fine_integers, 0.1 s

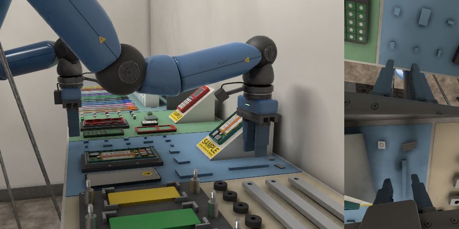R 602 -108 38, 0 0 -100, 16 -99 0, 36. L 187 162 39, 0 0 -100, 1 -100 0, 30. Base. Camera 224 -891 314, 22 95 -22, 97 -23 0
60227,-10818,3842,-31305,-2589,65,3600,18658,16210,3914,31373,185,25,3000,0,0,0

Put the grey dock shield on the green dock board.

63728,-11974,3547,-31286,-2795,68,3600,18632,16209,3918,31372,185,16,3000,15,23,3
